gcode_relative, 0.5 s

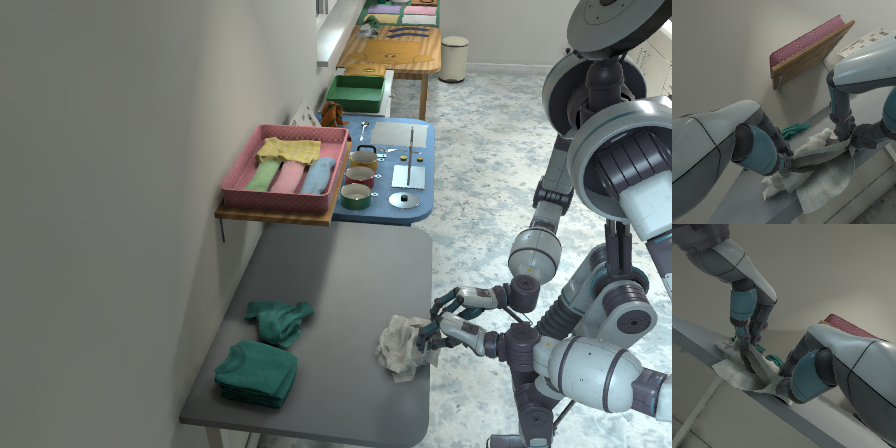R 364 82 777, 74 19 -65, 62 18 76, 0, tips 21 47 154, 29 64 155, 5 62 155. L 397 195 802, 64 -16 -75, -73 20 -66, 0, tips 19 -51 154, 31 -62 155, 4 -61 155. Base. Camera 456 1285 1892, 13 -82 -56, -99 -15 -1

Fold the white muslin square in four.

T1 G91 G1 X11.0 Y0.1 Z9.7 A-0.5 B2.0 C0.4 S0.0
T2 G91 G1 X18.3 Y-5.2 Z18.6 A1.4 B4.9 C0.0 S0.0
